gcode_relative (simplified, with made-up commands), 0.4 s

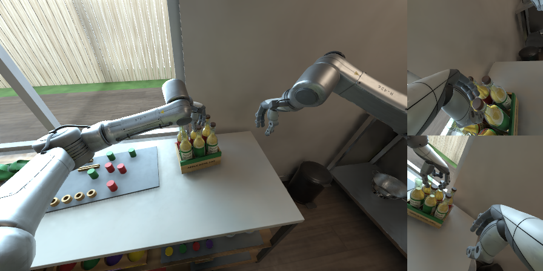R 605 -220 1132, 0 0 -100, 98 18 0, 35, tips 14 25 134, 26 76 136, 7 77 135, -11 44 71. L 706 31 1062, 3 -1 -100, -90 44 -3, 35, tips 14 -25 134, 26 -76 135, 7 -76 135, -11 -43 70. Base. Camera 142 0 1488, 76 1 -65, 1 -100 0

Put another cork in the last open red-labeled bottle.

T1 G91 G1 X0.0 Y0.0 Z0.0 A0.0 B0.0 C0.0 S35.0
T2 G91 G1 X-0.1 Y0.6 Z14.5 A0.0 B0.1 C0.2 S41.5
T2 M100 (thumb) -1.4 3.6 -0.1
T2 M100 (index) 0.0 -4.1 0.0
T2 M100 (middle) 0.5 -3.4 0.2
T2 M100 (ring) 0.0 -0.1 1.1
